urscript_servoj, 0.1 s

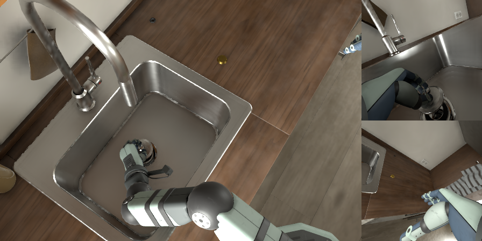R joints 158 -16 54 55 70 -50 -20, 488 60 1214, 0 0 -100, 100 0 0, 81, tips 13 -10 103, 18 89 104, 3 90 105, -11 90 102. L joints 109 36 -42 75 -57 28 8, 545 541 814, 47 -28 -84, -82 -49 -29, 13, tips 13 -25 104, 18 -52 106, 3 -48 105, -10 -44 103. Torso joints 649. Camera 212 474 1815, 37 -7 -93, -19 -98 -1
servoj([2.7632, -0.2873, 0.9366, 0.9533, 1.2169, -0.8753, -0.3437]) # right
rq_move(0) # right
set_thumb([0.013, -0.010, 0.103]) # right
set_index([0.018, 0.089, 0.104]) # right
set_middle([0.003, 0.090, 0.105]) # right
set_ring([-0.011, 0.090, 0.102]) # right
servoj([1.9070, 0.6221, -0.7255, 1.3006, -0.9919, 0.4808, 0.1412]) # left
rq_move(215) # left
set_thumb([0.013, -0.025, 0.104]) # left
set_index([0.018, -0.052, 0.106]) # left
set_middle([0.003, -0.048, 0.105]) # left
set_ring([-0.010, -0.044, 0.103]) # left
set_torso([0.649])

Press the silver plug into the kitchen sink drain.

servoj([1.9072, 0.6225, -0.7253, 1.3001, -0.9911, 0.4802, 0.1423]) # left
rq_move(255) # left
set_thumb([0.014, -0.042, 0.099]) # left
set_index([0.017, -0.040, 0.102]) # left
set_middle([0.003, -0.043, 0.103]) # left
set_ring([-0.010, -0.043, 0.102]) # left
